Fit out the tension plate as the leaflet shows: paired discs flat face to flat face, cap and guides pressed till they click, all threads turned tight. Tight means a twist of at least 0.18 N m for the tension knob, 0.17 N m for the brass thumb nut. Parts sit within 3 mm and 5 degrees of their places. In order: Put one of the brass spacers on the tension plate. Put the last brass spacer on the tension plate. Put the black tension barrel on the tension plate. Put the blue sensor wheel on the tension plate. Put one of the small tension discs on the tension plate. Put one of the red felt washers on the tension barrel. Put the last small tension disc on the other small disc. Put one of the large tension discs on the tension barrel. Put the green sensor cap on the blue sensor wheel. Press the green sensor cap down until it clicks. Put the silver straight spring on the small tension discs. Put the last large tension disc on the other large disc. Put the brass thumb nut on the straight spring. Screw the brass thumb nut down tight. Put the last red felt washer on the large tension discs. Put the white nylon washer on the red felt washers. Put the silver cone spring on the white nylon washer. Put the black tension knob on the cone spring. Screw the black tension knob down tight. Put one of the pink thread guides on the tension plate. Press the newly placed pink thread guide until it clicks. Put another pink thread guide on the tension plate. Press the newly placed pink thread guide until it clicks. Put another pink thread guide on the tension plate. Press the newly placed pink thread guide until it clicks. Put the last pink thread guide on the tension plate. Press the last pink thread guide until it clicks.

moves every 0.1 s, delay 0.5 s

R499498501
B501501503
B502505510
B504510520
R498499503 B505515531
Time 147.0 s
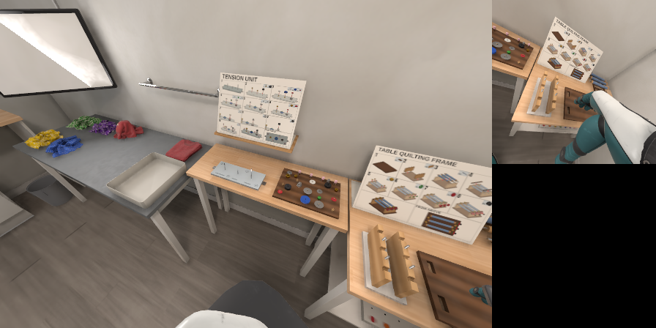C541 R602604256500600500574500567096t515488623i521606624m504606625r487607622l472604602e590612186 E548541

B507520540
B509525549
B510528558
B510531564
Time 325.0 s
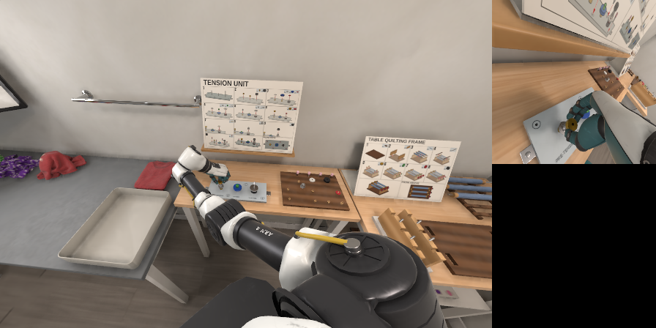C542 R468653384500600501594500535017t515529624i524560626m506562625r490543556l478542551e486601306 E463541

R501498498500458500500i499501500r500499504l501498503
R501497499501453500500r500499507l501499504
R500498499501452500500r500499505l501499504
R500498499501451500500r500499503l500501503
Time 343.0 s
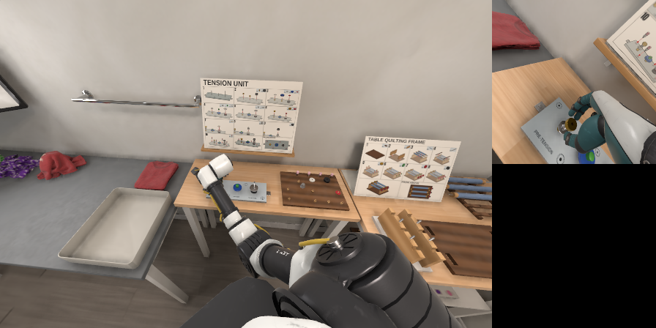C542 R468653384501600500461500592030t514524624i524569625m506569625r490540566l478540558e514626294 E463541

R500498499499488501500t500505500i500496500m500495500
R500498498499497500500t500499500i500496500m500495500
Ri500496500m500495500
Ri500496500m500499500
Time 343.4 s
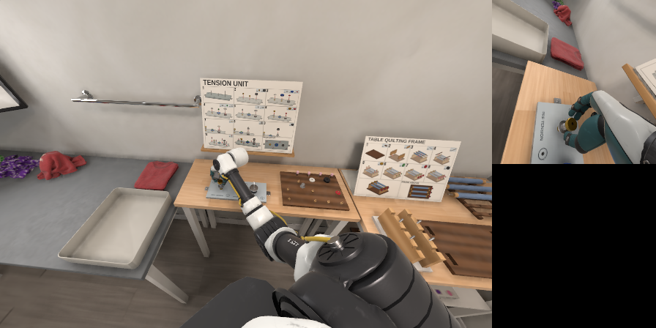C542 R468653384501600501410500543030t515524624i524569625m506569625r490540566l479539560e522620306 E463541

R500499499500502500500i500495500
R501499499500518500500t500504500i500499500m500497499
R501499498500537500500t501510498i499497499m500494498r500500498l500500498
R500499498500547500500t501514497i499495498m500492497r500500497l501500497
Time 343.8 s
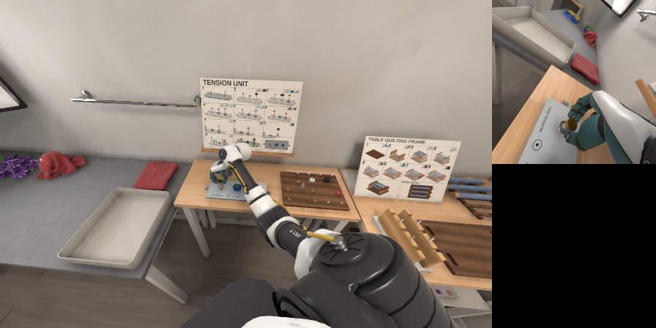C542 R468653384500600500403500525021t515527625i524563625m506563626r490540566l479539560e522618308 E463541

R500499499500548500500t502515496i498492497m500490496
R500499499500549500500t502516495i498491497m500489495r500500497l501501497
R500498498500549499500t502516495r500500497
R500498498500550499500l500500498
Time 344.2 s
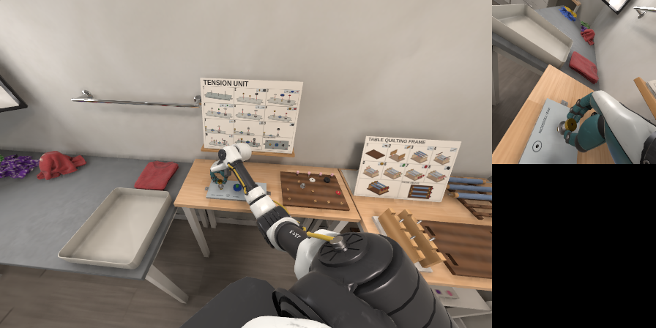C542 R468653384500600500409500542020t515528624i524562626m506562626r490540566l479539560e522622303 E463541

R500498498500550499500r500500497l500500498
R500498498500549499500
R499499498500549499500r500501497l500501498
R499498498500549499500
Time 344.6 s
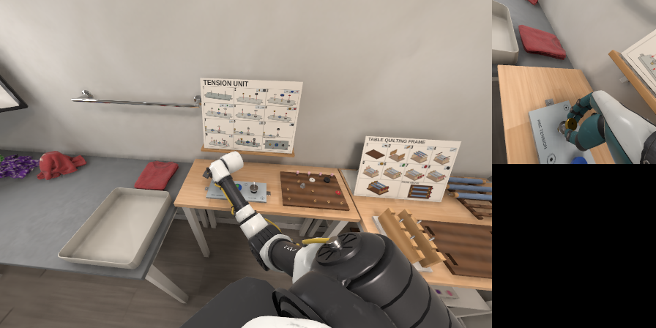C542 R468653384499600500459500591017t515530624i524561625m506561626r491540562l479540556e511626293 E463541

R499498498499549499500
R499498499499546499500r499501499l500501498
R499498498500541500500
R499498498500532500500t501510497i499495498m499494497l500500499
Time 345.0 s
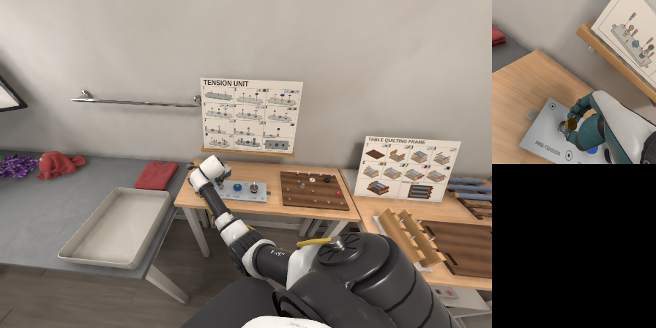C542 R469653384499600500522500598017t515530624i524561625m507561625r491540559l479540554e501623291 E463541

R500498498499518500500t501502500i500499500m500499500r501500500l500499501
Rt501498500i500502500m500502500r501499501
Rt501496500i500504500m501504500
R499498498500500500500t500495500i500507500m500507500r500499502l501500502
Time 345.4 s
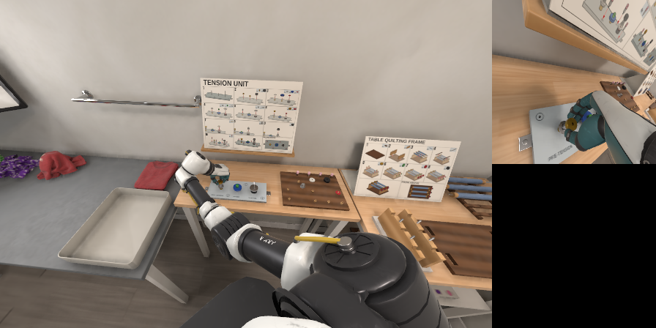C542 R468653384500600500584500554017t515529624i523561625m507561625r490541557l479541552e488607302 E463541

Ri500507500m500507500r499500503l500500503
Rt500499500i500504500m500504500r499500503l500499503
Ri500501500m500501500r499501505l501498503
Rt500501500m500499500l501498503
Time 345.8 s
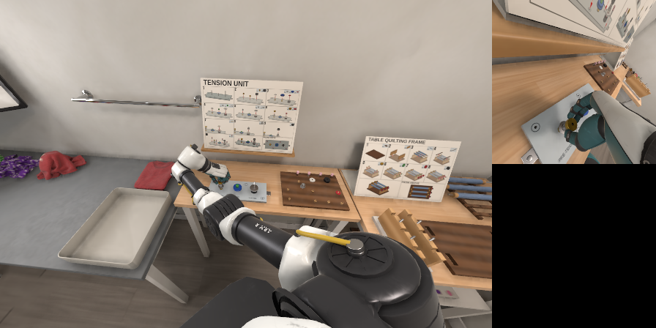C542 R469653384500600500594500533020t515528624i524562626m506563626r491541557l478540552e486601306 E463541

R500498499500494500500r500501503
R500498499500479500500r500500502l500500502
R500499498500466500500
R501498498501458500500
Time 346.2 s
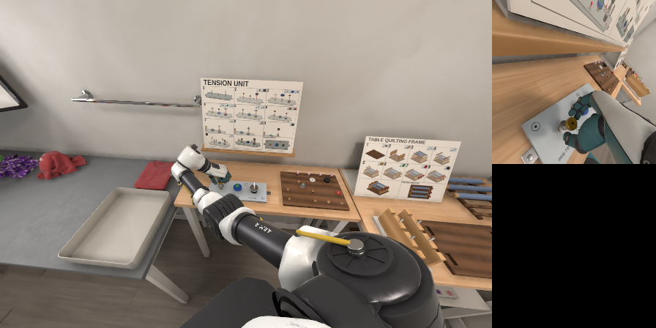C542 R468653384500600500594500533031t515524624i524570625m507570625r490540561l478540555e485601306 E463541

R501498498501454500500r500499501l500501501
R501498498501453500500
R500498499501452500500
R500498499501451500500
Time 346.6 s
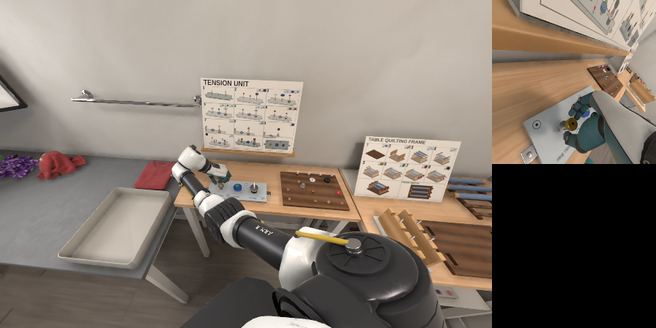C542 R468653384500600499586500551030t515525624i524569625m507569625r490541565l479538558e489609300 E463541

R500499499500450500500
R500498499500451500500
R500498499500452500500
R500498499500451500500
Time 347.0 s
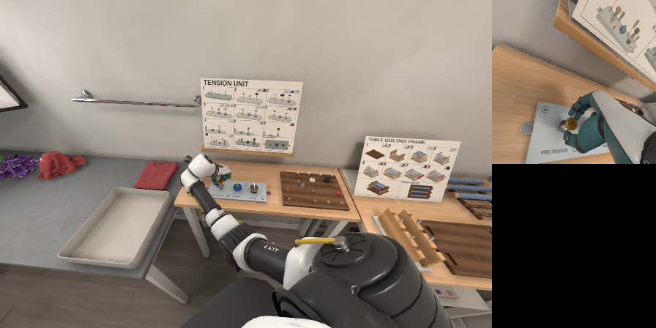C542 R468653384500600500534500594030t515525624i524569625m507569625r490540566l478539559e500622291 E463541

R499498499500451500500
R499498499500451501500
R500498499499452501500t500503500i500496500m500496500
R501498499499467501500t500505500i500495500m500495500
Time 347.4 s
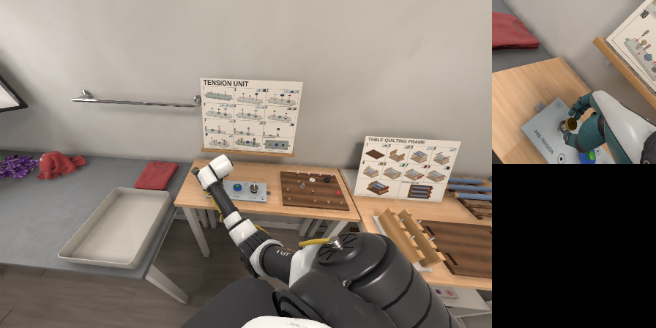C542 R468653384500600500463500593030t515525624i524569625m507569625r490540566l478539559e513626294 E463541

R500498499499487501500i500495500m500494500
R500498498499497500500t500504500i500495500m500494500
Rt500499500i500495500m500494500
R500498499500500500500i500494500m500499500
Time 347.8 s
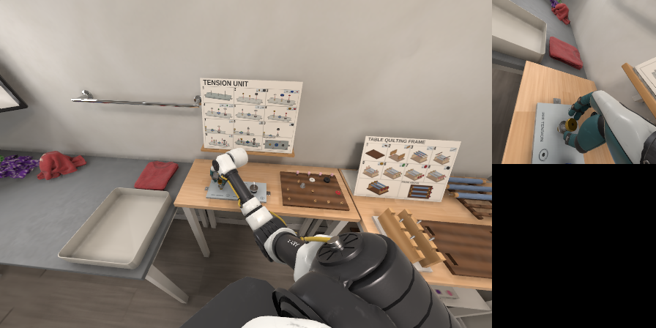C542 R468653384501600501410500544030t515525624i524569625m507569625r490540566l478539559e522620306 E463541

R500499499500501500500t500504499i500498499m500497498
R501499498500516500500t501513497i499497498m499495497r500500498l501500499
R501499498500535500500t501517496i499495498m499493497r500500497l501500497
R500498498500546500500i499494498m499492497r500500497
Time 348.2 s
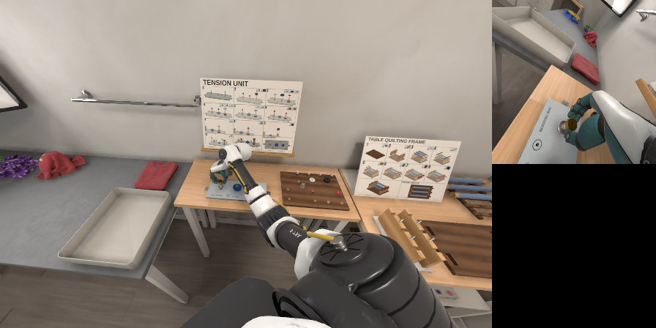C542 R468653384500600500403500525020t515528625i524563626m507563626r490540566l478539559e522618308 E463541

R499498499500549500500t502516496i498492498m500491497r500500497l501500497
R499499499500550500500t502517495i498491497m500489496r500500497
R500498499500549499500t502518494i498490497r500500497l500500498
R500499499500549499500r500500497l500500498
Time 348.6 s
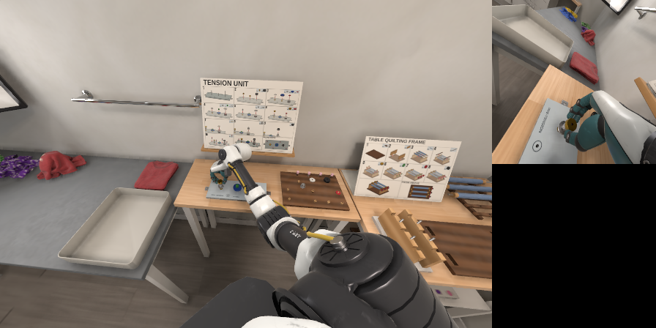C542 R468653384500600500409500541018t515529624i524562625m506562626r490540565l479539559e522621303 E463541

R500499499500549499500l500500498
R499498498500549499500r500501497l500501498
R499499498500549499500
R499499499500549499500
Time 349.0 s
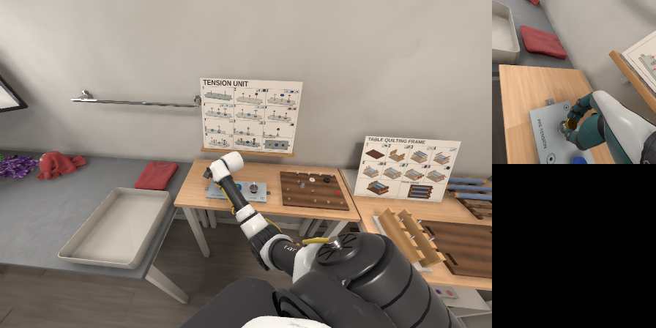C542 R468653384499600500458500591017t515530624i524562625m506562626r490540561l479539555e511626293 E463541

R499498499500548499500r500501499l500501499
R500498498500545500500
R500498498499542500500
R499498499499534500500t501512496i499494498m500494497
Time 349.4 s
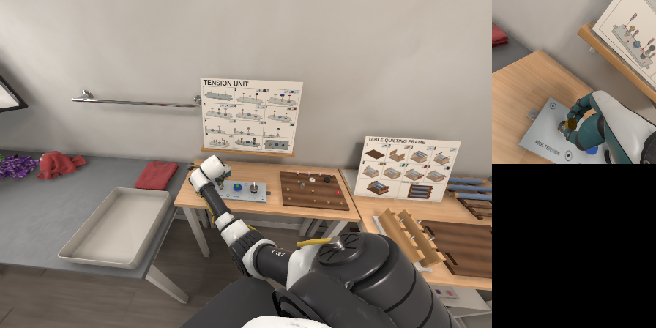C542 R468653384499600500520500598017t515530624i524562625m506562626r490540558l479540553e501623291 E463541

R500498498500520500500t500503500i500499500m500498500
R500498498t500499500i500502500m500501500
R500498498499501500500t501497500i500504500m500503500
R499499498499495500500t501494500i500507500m500508500r500499501l500499501
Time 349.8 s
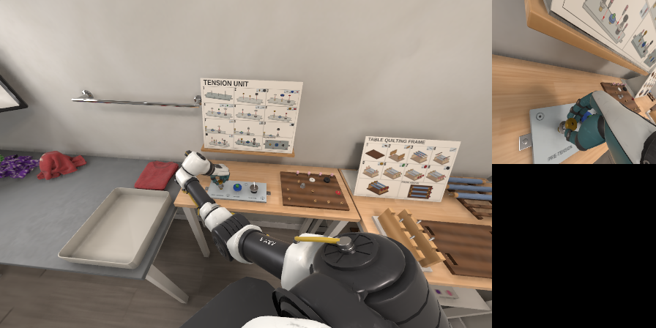C542 R469653384500600501583500556017t515530624i524561625m506561626r490541557l478541552e488607302 E463541

R499498499500481500500i500507500m500508499r500499504l501498503
R500498499500467500500t500498500i500504500m500504499l501498505
R501498498501459500500r500500506
R501498498501454500500t500501500i500499500m500499500
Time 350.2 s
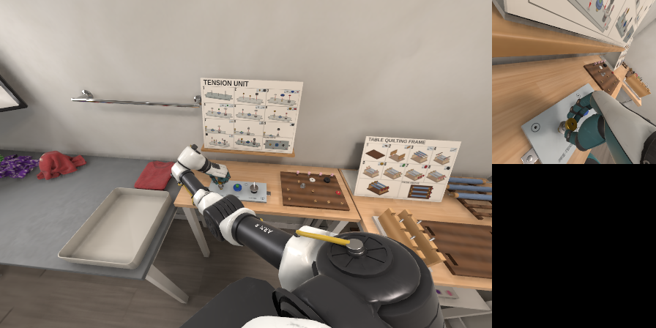C542 R469653384500600501594500533020t514528625i524563626m506563626r490541557l478541552e486601306 E463541

R500498498501452500500l500500502
R500498499501451500500r500500502l500500502
R500499499500451500500r500500502
R500498499500450500500l500500502
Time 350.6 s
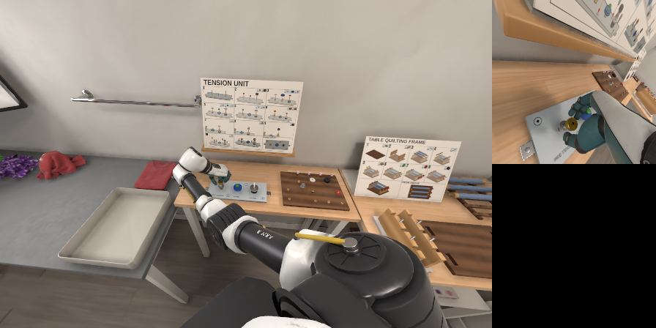C542 R468653384500600499583500556032t515523625i524570626m506570625r490540560l479539555e489609301 E463541

R500498499501451500500
R500498499501451500500
R500498499500452500500
R500498499499451500500
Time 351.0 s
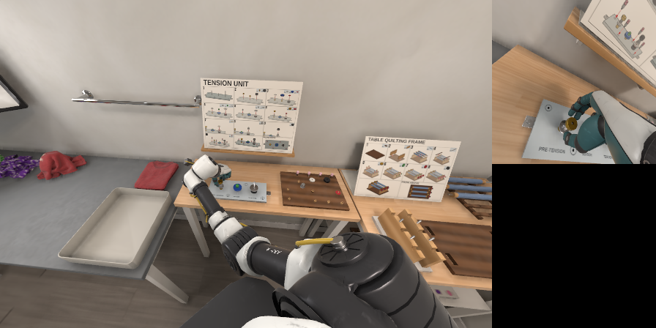C542 R468653384500600500518500598030t515524625i524569626m506570625r491540565l479539558e503624291 E463541

R500498499499450501500
R500498499499452501500t500503500i500497500m500498500
R500498499499466501500t500505500i500494500m500495500
R500497499499484501500t500505500
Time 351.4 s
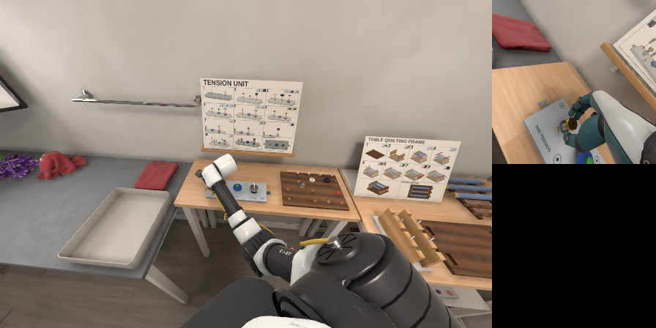C542 R468653384501600501448500586030t515524625i524569626m506569625r491540566l479539560e516625296 E463541

R500498498t500505500i500494500m500495500
Rt499500500i500494500m500495500
R500499499500500500500i500498500m500495500
Rt501507498i499497499m500498499
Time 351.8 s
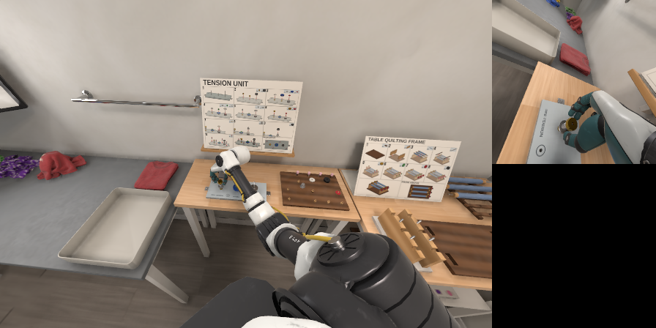C542 R468653384501600501405500532028t515525625i524567626m506568625r491540566l479539560e522619307 E463541

R500499499500514500500t502515496i498495498m500496498r499500498l500501498
R501499499500534500500t502521494i498491497m499493497r500500497l501500497
R500498499500546500500t502521494m499492497r500500497l501501497
R500498499500549500500i498490496m500492496r500500497l501501497
